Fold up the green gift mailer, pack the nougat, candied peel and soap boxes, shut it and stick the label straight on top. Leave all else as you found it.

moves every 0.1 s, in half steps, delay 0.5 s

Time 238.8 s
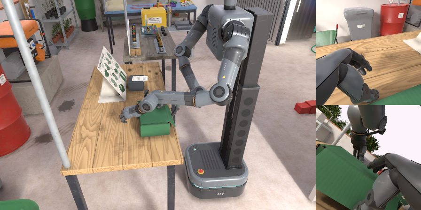C534 R505697533435575490425434489093t517496623i529605624m506605625r482605621e534640621 L452697520492584554599500514047t517485624i526422625m506421625r485422621e566639478

Rt503498500
hold
hold
hold
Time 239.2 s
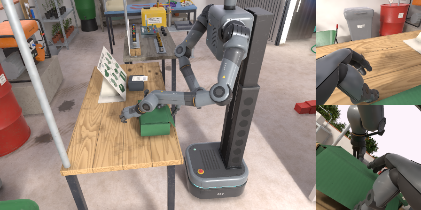C534 R505697533434575489426433489093t517496623i529605624m506605625r482605621e535640620 L452697520492584554599500514047t517485624i526422625m506421625r485422621e566639478

Rt503497500
hold
hold
hold
hold
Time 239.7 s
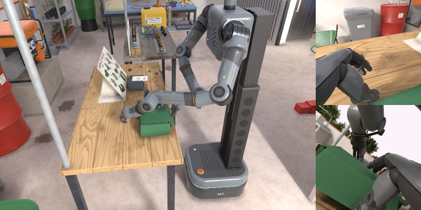C534 R505697533434575489426433489092t517496623i529605624m506605625r482605621e535640620 L452697520492584554599500514047t517485624i526422625m506421625r485422621e566639478

hold
hold
hold
Rt503497499
hold
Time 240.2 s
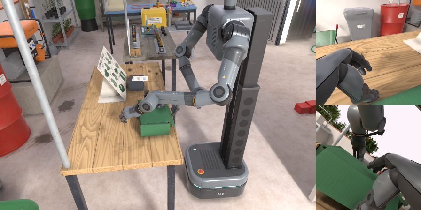C534 R505697533434575489426433489092t517496623i529605624m506605625r482605621e535640620 L452697520492584554599500514047t517485624i526422625m506421625r485422621e566639478

Rt504497500
hold
hold
hold
hold
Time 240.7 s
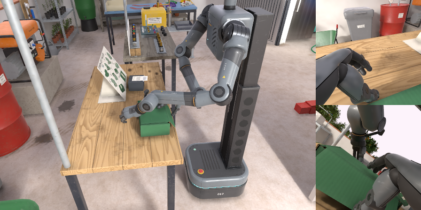C534 R505697533434575489426433489092t518497623i529605624m506605625r482605621e535640620 L452697520492584554599500514047t517485624i526422625m506421625r485422621e566639478

hold
Rt503496499
hold
hold
Rt502497500
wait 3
R483498499501502501500
